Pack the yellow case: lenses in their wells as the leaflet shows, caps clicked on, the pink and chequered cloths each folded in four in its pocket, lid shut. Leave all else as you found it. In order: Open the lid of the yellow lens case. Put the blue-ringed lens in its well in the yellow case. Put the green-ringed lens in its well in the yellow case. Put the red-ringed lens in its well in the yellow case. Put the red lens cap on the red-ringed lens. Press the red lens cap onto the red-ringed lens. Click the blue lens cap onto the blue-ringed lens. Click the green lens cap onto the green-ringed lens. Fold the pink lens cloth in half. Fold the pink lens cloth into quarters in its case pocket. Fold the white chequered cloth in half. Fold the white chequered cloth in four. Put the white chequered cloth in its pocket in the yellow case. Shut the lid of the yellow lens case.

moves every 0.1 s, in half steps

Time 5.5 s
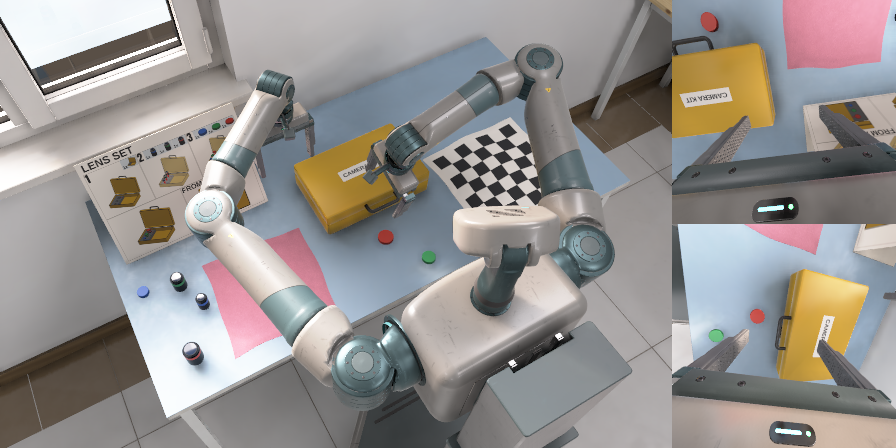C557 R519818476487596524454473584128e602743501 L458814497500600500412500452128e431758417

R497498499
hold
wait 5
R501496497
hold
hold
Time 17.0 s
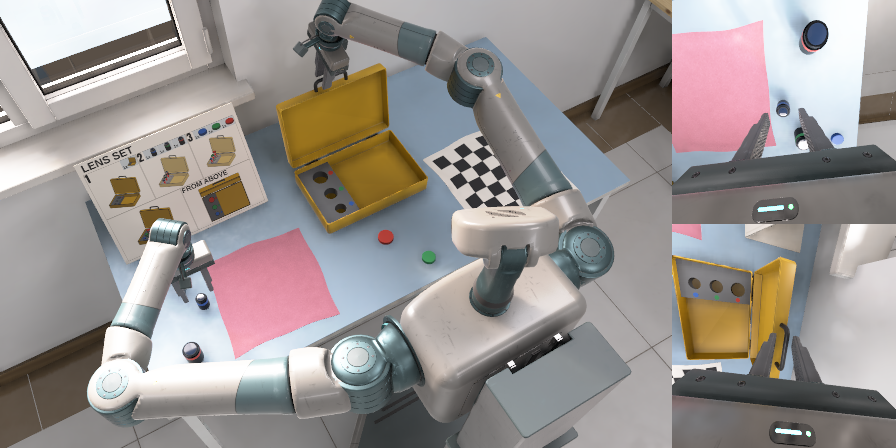C557 R482786544487596524455472585029e567735490 L404844418500600500412500453054e397771333

R507454491 L506546499e501518508
R505464491 L504540498
L502534499500500500500
R506494498 L502522499
hold
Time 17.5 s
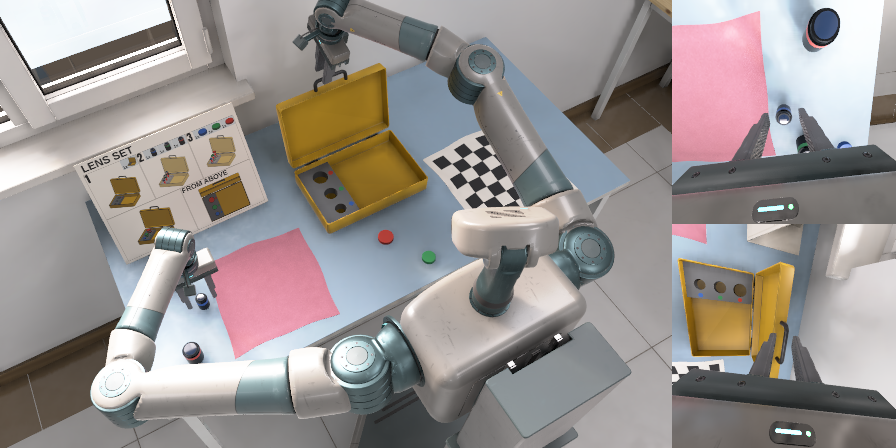C557 R482781543487596524455472585029e567733490 L404851418500600500412500453054e397774334

hold
hold
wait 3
R506498499
hold
hold
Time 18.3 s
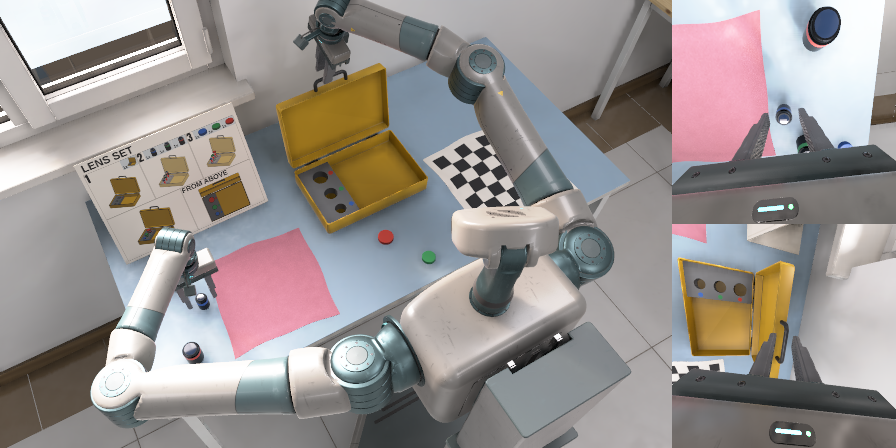C557 R483781543487596524455472585029e567733490 L404851418500600500412500453054e397774334

R504498498
hold
hold
L504498498500500500462
hold
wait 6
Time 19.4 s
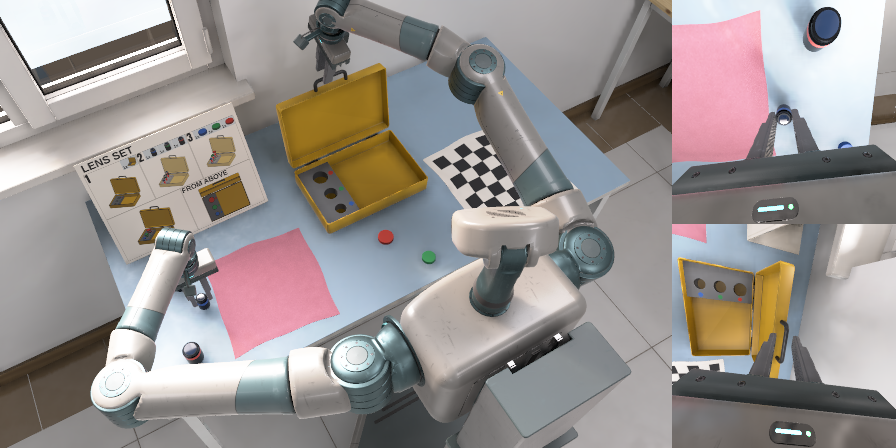C557 R483781543487596524455472585029e567733490 L404851418500600500412500453029e397774333

R530498489498484496500 L505480502
R557500480497470493500 L513464505
R585498470493456490500 L539450520
R598498464491450489500 L569452533
R603498462490446487500 L596460550
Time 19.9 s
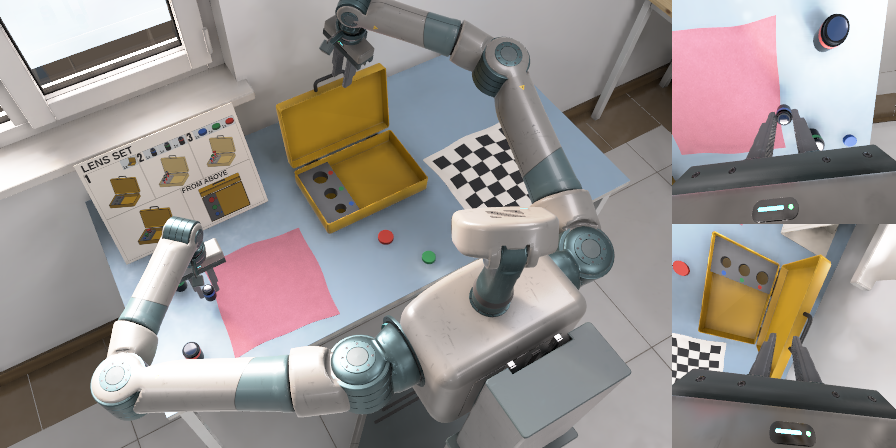C557 R496781538488598518433478571029e580732495 L411844422500600500412500453029e397772337

R603500462490444487500e589500520 L608466558
R605502461490444487500 L617472563
R605500461490444487500 L619474562
R608498462492444486500 L620474561e517498610
R606498463491444484500 L621472563
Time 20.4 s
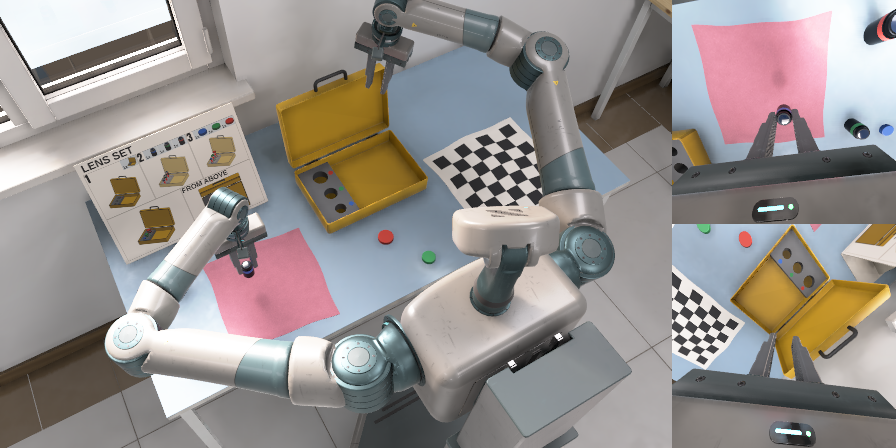C557 R520782530493599507406491534029e605733499 L438837437500600500412500453029e399773361

R606498463491444484500 L619472564
R600498463490448487500 L619472562
R587498469491454489500 L619474562
R569498474493464490500 L620474561
R543498483497478493500 L619474564
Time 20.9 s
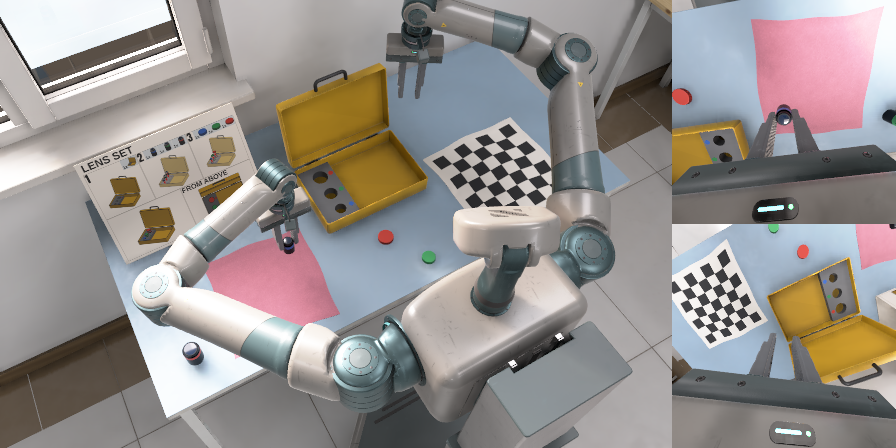C557 R537782524499600501400499505029e616734499 L461833449500600500412500453029e406773382

L616476565
L608482573e572490615
L601492582
L588504597
L577514606
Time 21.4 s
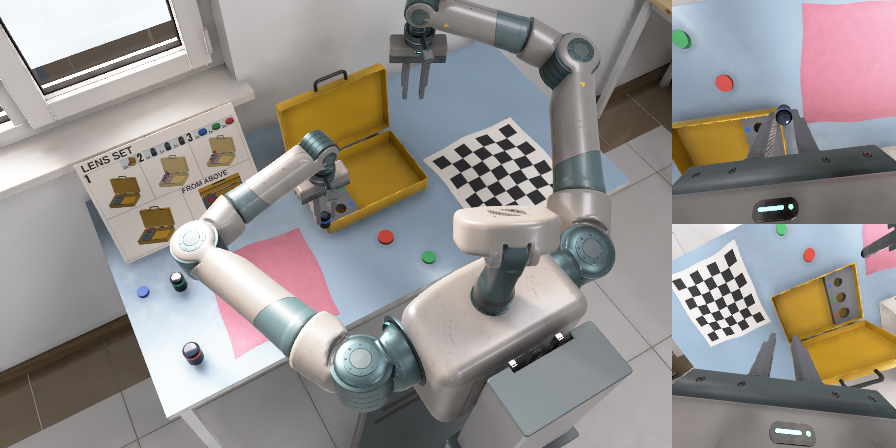C557 R538782524500600501400500502029e618734499 L483831468500600499412500453029e421771406

L562522608
L551528602
L535536574
L519540544
L506532519
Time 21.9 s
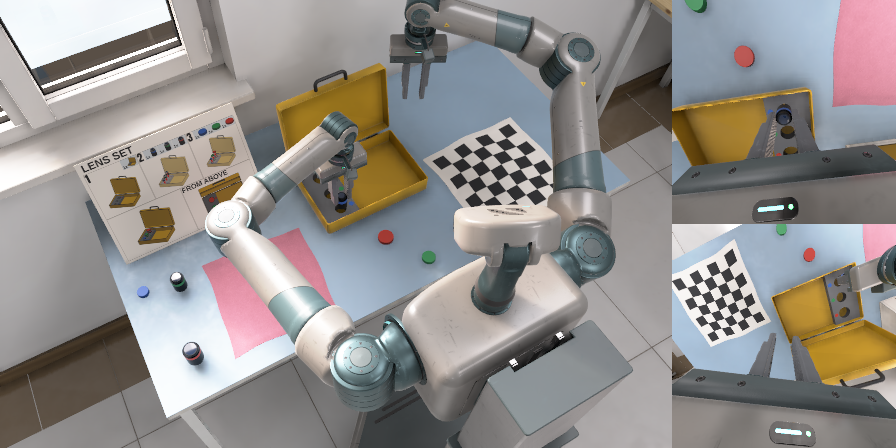C557 R539782524500600501400500502029e618734499 L493838485500600499412500453029e437775421

hold
hold
hold
hold
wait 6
R496496495 L498496494
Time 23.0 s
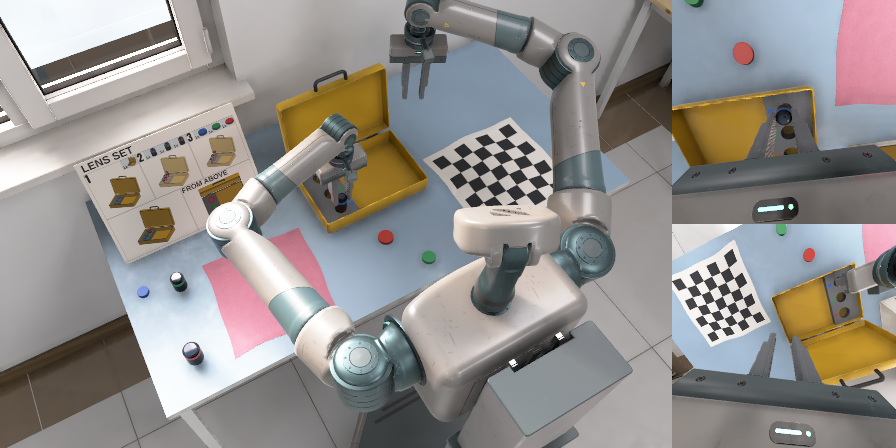C557 R538782524500600501400500502029e618734499 L493839486500600500412500453029e437776421

hold
hold
L498498496
hold
hold
L497506499
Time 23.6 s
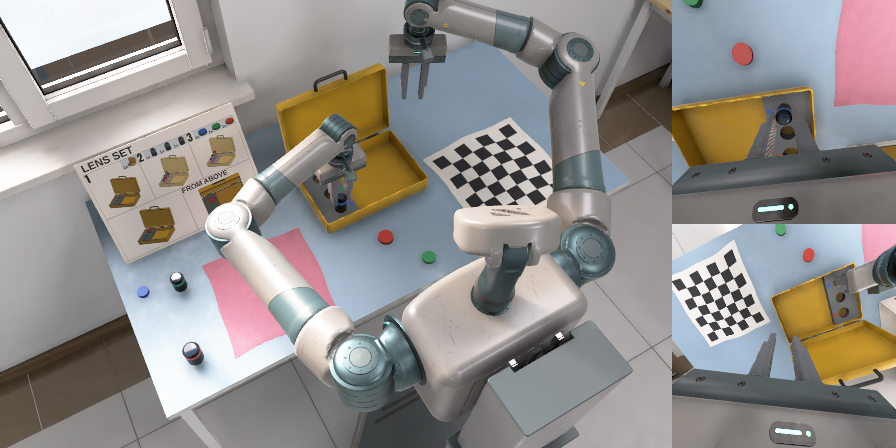C557 R538782523500600501400500502029e617734499 L492839485500600500412500453029e437776421

L494516502
L494522502
L496524502
L499526498
L499528498e505512502
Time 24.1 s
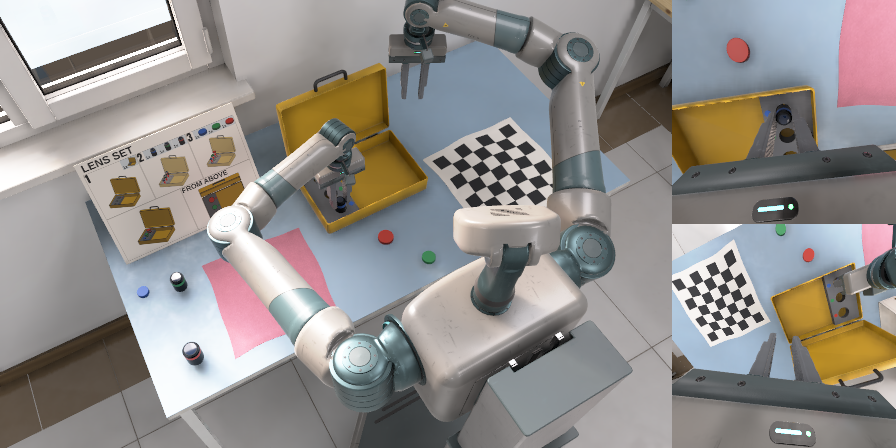C557 R538782523500600501400500502029e617734499 L492845486500600500412500453029e437779420

L498530496
L499530498
L498522496
hold
hold
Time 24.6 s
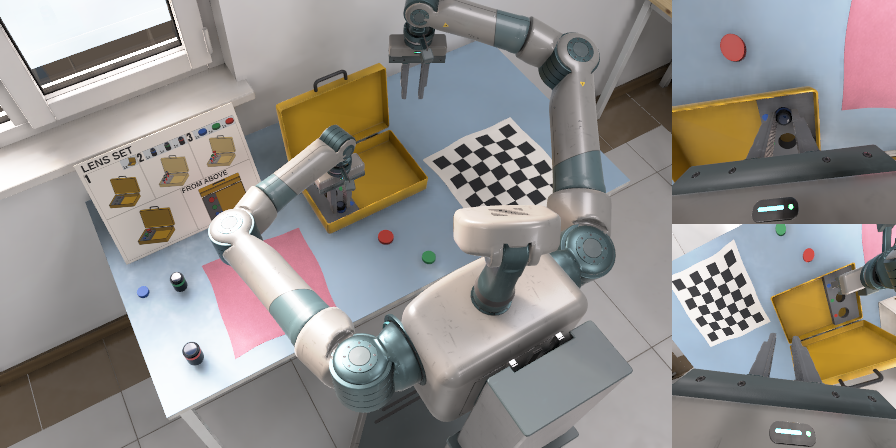C557 R538782523500600501400500502029e617734499 L491849486500600500412500453029e437781420

L499498498500500500531
L499496498
L499482498
L498462494
L487434490
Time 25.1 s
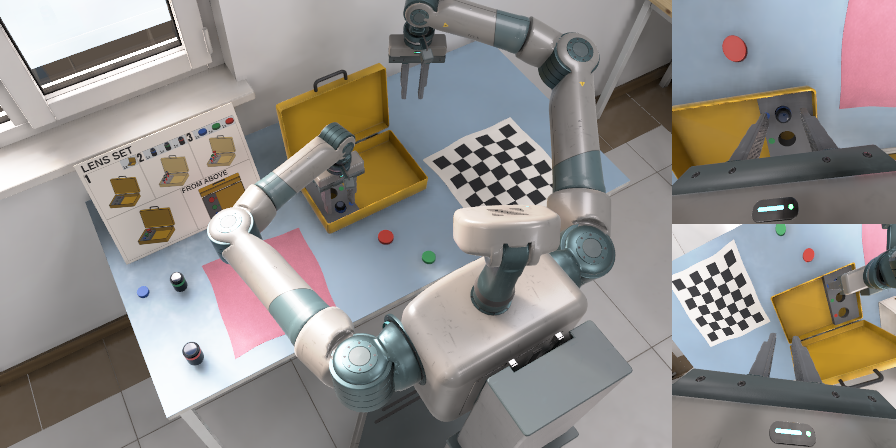C557 R538782524500600501400500502029e617734499 L491846486500600500412500453060e437780420

L470418482
L441422469
L413442451e435466445
L394466442e426480430
R498498496 L385484437e423488418
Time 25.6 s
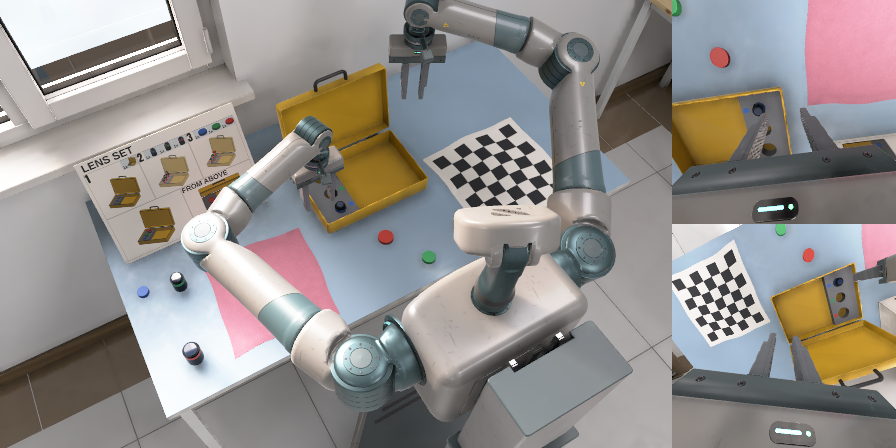C557 R538782523500600501400500502029e617734499 L476833478500600500412500453060e426772411

L383496436
L383498436
L383498436
L383498436
L383498436
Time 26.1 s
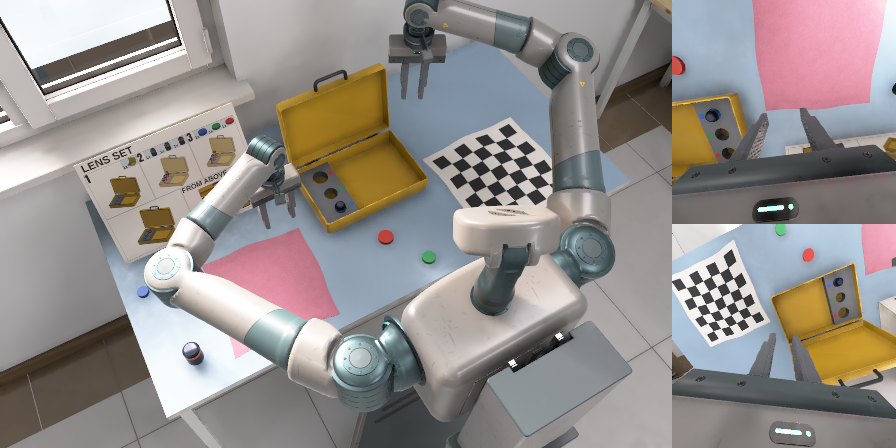C557 R538782523500600501400500502029e617734499 L450833464501600500412501453060e411772391

L383500437e454494409
L383498437e460492413
L383498437e464492413
L383498437e470496415
L383498437e475494422
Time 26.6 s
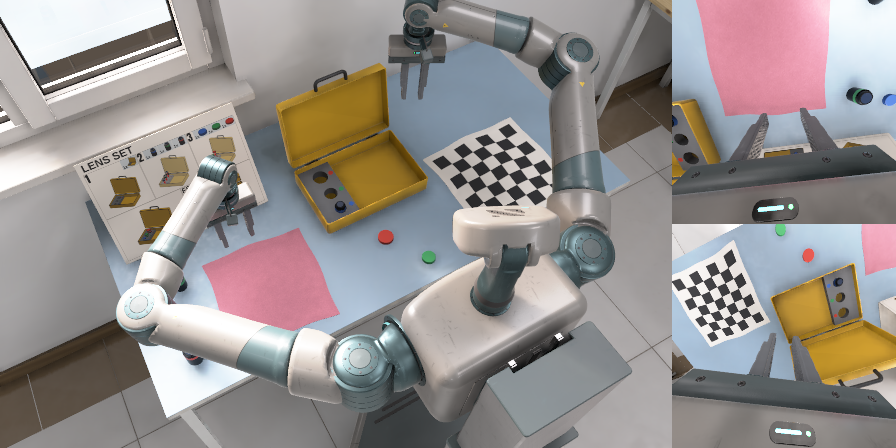C557 R538782523500600501400500502029e617734499 L424833451501600500412501453060e402770371

L385498437e479492426
L385498437
L385498437
L385498437
L390500439
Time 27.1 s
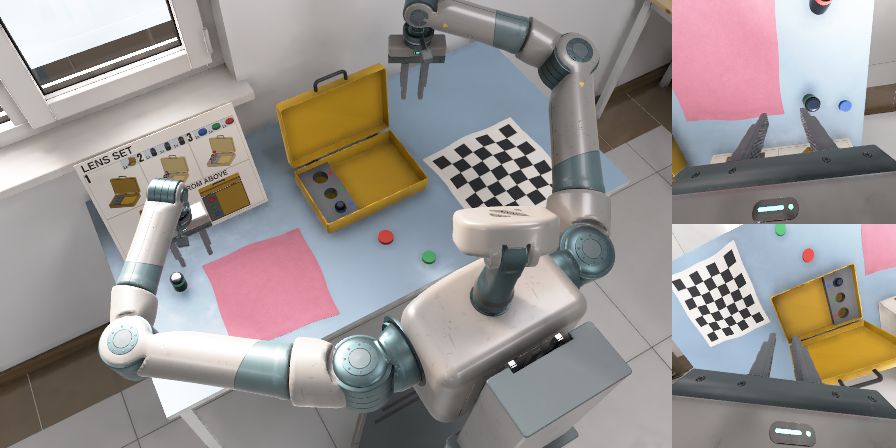C557 R538782523500600501400500502029e617734499 L399833437501600500412501453060e397769353

L400504445
L429518461
L457530477
L483526490
L496514495
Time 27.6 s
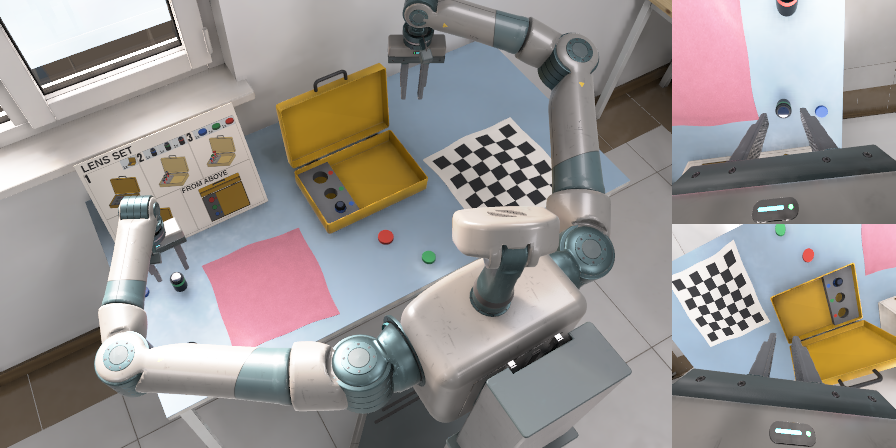C557 R538782523500600501400500502029e617734499 L386838431501600500412501453060e397771346

hold
L504498498
hold
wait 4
L504496500
hold
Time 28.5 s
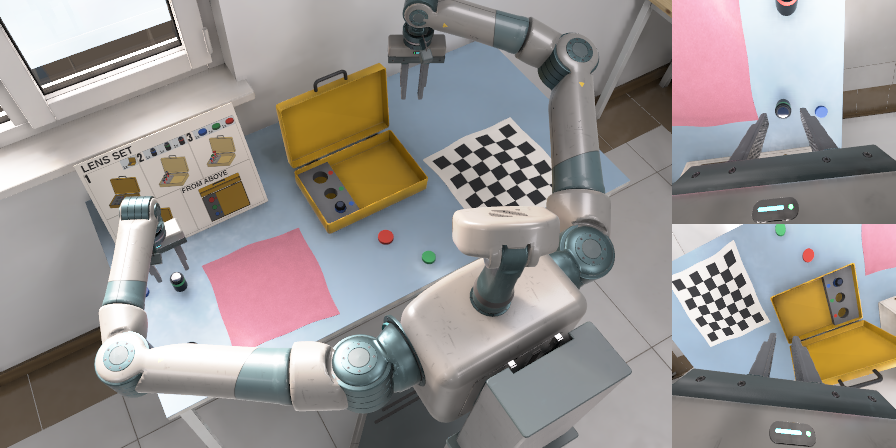C557 R538782523500600501400500502029e617734499 L386838431500600500412500453060e397771346

L504496500
hold
hold
L503518503
L502538506e502508514
L504550505e503516516
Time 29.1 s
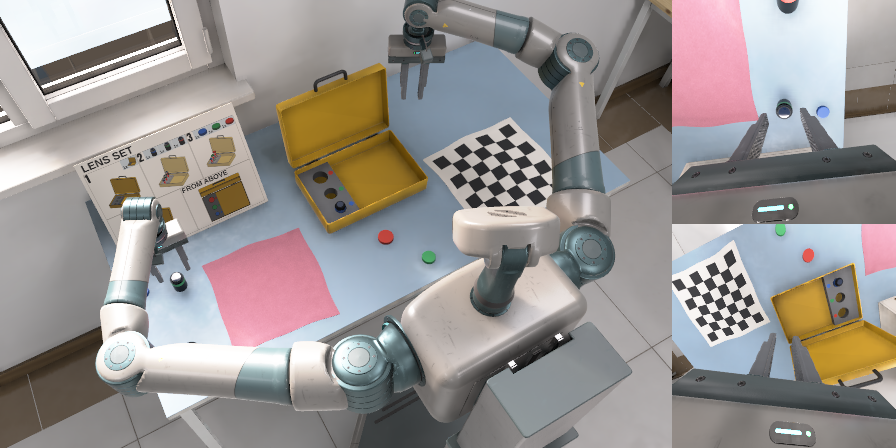C557 R538782523500600501400500502029e617734499 L387841432500600500412500453060e397772347

L502548504e503518512
L502542499501498502500e502516506
L502534499e502516506
L502522499
hold
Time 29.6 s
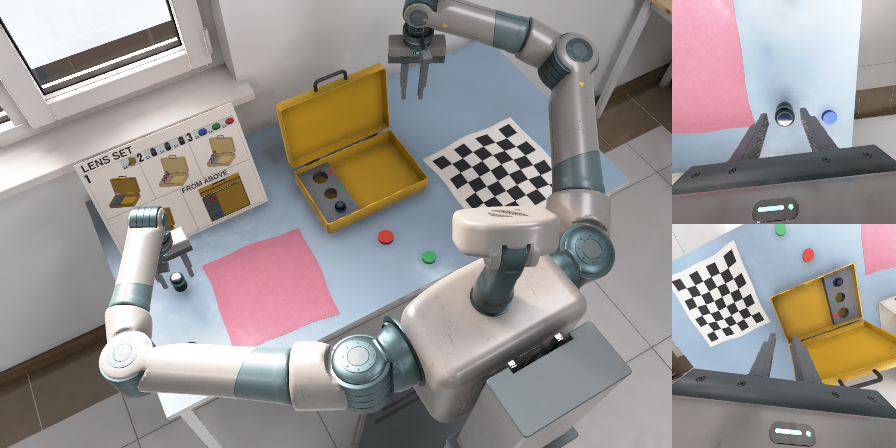C557 R538782523500600501400500502029e617734499 L387850432500600500412500452060e397774347

L502500499
hold
hold
L502496499500500500462
hold
L502498499
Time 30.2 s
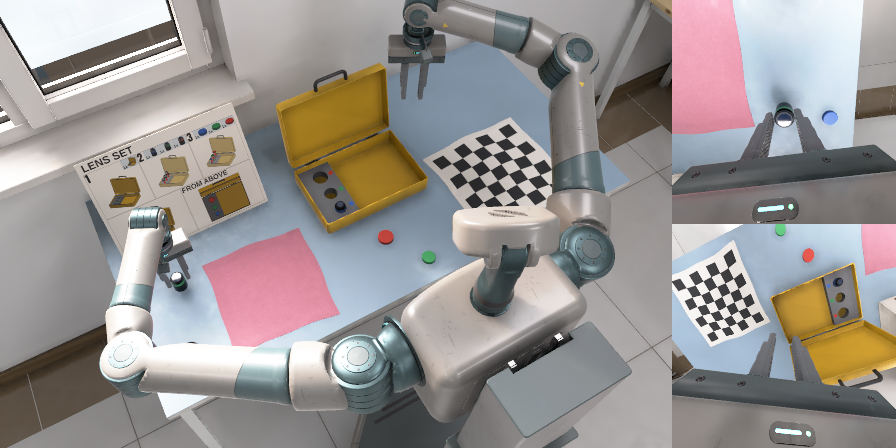C557 R538782523500600501400500502029e617734499 L387850432500600500412500452035e397775347

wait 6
L501498497
hold
hold
L504480500
L513464505
L542450521
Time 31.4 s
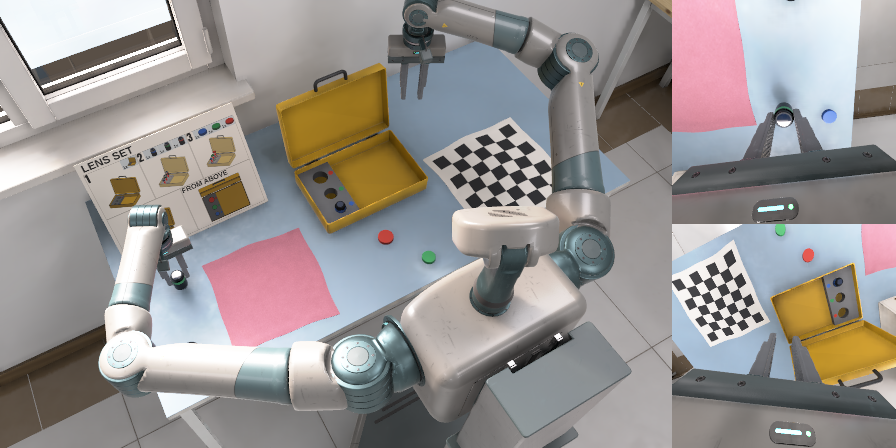C557 R537782523500600501400500502029e617734499 L388847432500600500412500452035e397774347

L573452538
L602460554
L617468563e511496570
L624472564e514494583
L626474563e519494588
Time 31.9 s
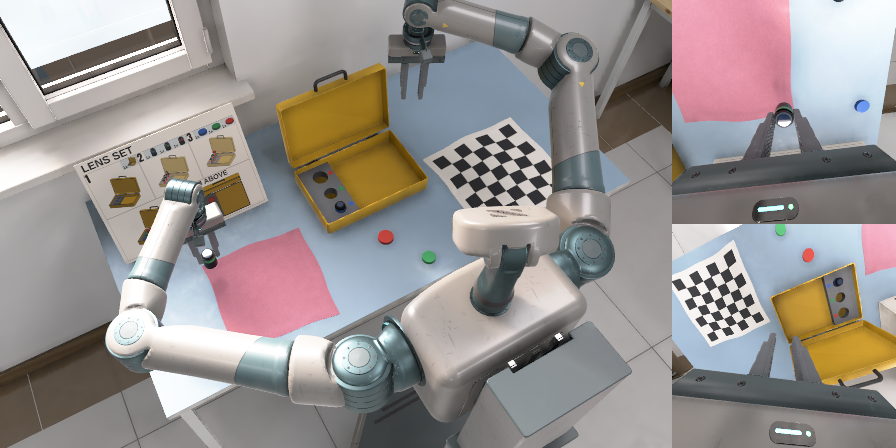C557 R538782523500600501400500502029e617734499 L412839446499600500412499452035e399772362

L624474564
L624474564
L625474566
L625474566
L625474566e546496605
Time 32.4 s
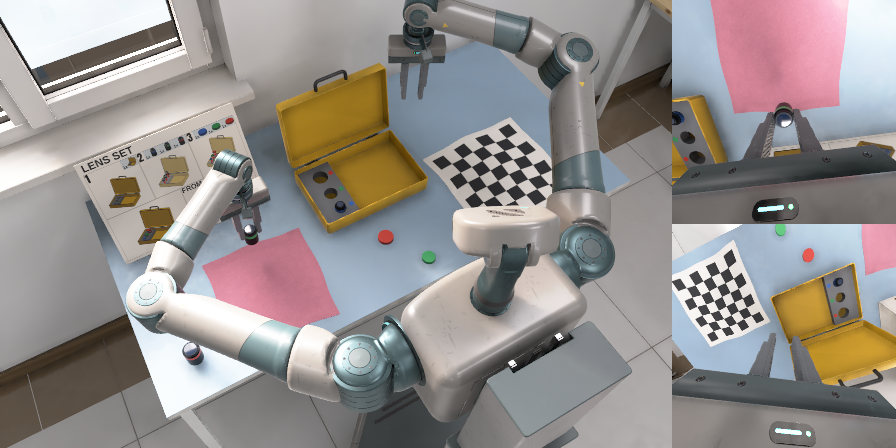C557 R538782523500600501400500502029e617734499 L436835459500600500412499452035e404772378

L624474564e549490603
L624474564e556490604
L624476564e563492605
L622480569e569492603
L616486576
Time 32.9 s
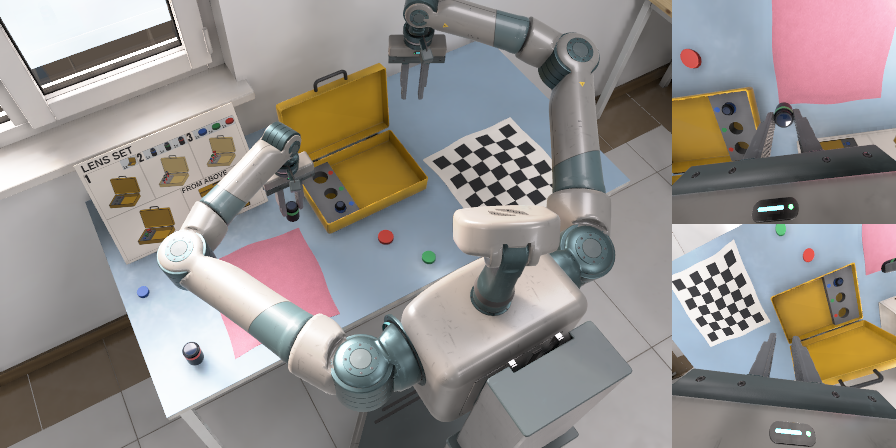C557 R538782523500600501400500502029e617734499 L465830476500600500412499452035e420769405

L607498586
L596510596
L583520601
L570528596
L551538572
